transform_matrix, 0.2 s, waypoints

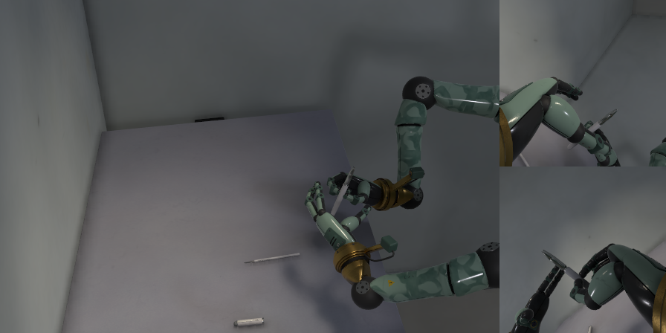R 502 -10 167, 50 85 20, 78 -53 33, 0, tips 15 29 91, 16 45 91, 6 38 52. L 505 40 193, -38 -91 14, -87 31 -38, 81, tips 13 11 103, 17 -89 104, 3 -89 105. Camera 686 1321 1022, -1 -87 -50, -100 6 -8
right matrix: -0.387 0.778 0.495 0.502 0.009 -0.534 0.845 -0.010 0.922 0.332 0.200 0.167; gripper: 0.000; thumb: 0.015 0.029 0.091; index: 0.016 0.045 0.091; middle: 0.006 0.038 0.052
left matrix: -0.300 -0.873 -0.385 0.505 0.269 0.309 -0.912 0.040 0.915 -0.377 0.142 0.193; gripper: 0.081; thumb: 0.013 0.011 0.103; index: 0.017 -0.089 0.104; middle: 0.003 -0.089 0.105

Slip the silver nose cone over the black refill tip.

right matrix: -0.408 0.752 0.518 0.498 0.280 -0.437 0.855 -0.008 0.869 0.494 -0.032 0.187; thumb: 0.018 0.047 0.079; index: 0.019 0.033 0.084
left matrix: -0.289 -0.943 -0.163 0.491 0.099 0.140 -0.985 0.051 0.952 -0.301 0.053 0.213; gripper: 0.043; thumb: 0.013 -0.014 0.104; index: 0.017 -0.067 0.105; middle: 0.003 -0.066 0.105
